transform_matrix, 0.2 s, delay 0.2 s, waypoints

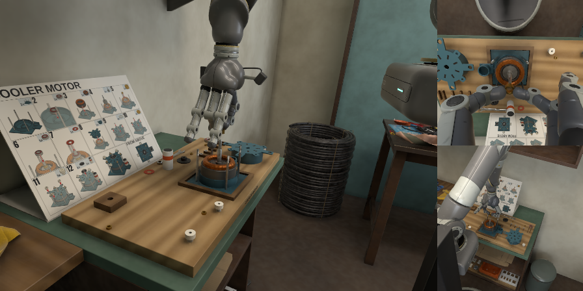R 510 -36 173, 0 0 -100, 15 99 0, 11, tips 0 -19 158, 30 105 172, 0 15 161, -30 106 172. Camera 305 635 379, 28 -90 -34, -95 -32 6
matrix: -0.989 0.146 0.000 0.510 0.146 0.989 0.004 -0.036 0.000 0.004 -1.000 0.173; gripper: 0.011; thumb: 0.000 -0.019 0.158; index: 0.030 0.105 0.172; middle: 0.000 0.015 0.161; ring: -0.030 0.106 0.172

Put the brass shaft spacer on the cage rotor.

matrix: -0.989 0.147 -0.002 0.510 0.147 0.989 0.003 -0.036 0.002 0.003 -1.000 0.165; gripper: 0.000; thumb: 0.000 -0.016 0.156; index: 0.030 0.110 0.168; middle: 0.000 0.011 0.158; ring: -0.030 0.111 0.167
